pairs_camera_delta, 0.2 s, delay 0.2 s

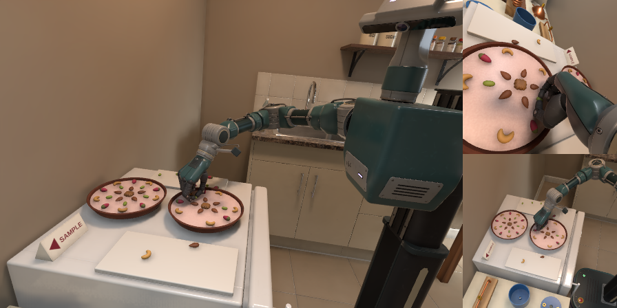R -120 146 756, -10 93 35, -60 22 -77, 0, tips 18 35 106, 19 56 108, 6 44 66, -10 41 59, -21 41 53. Base. Camera 432, 9 -94 -33

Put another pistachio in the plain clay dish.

position x=+0 y=+2 z=+1 rotation rx=-0.1 ry=+0.0 rz=+0.0 thumb thumb_x=+0 thumb_y=-1 thumb_z=+0 index index_x=+0 index_y=-1 index_z=+0 middle middle_x=+0 middle_y=+0 middle_z=+0 ring ring_x=+0 ring_y=+0 ring_z=+0 little little_x=+0 little_y=+0 little_z=+0 | base forward=+0 left=+0 turn_left=+0.0
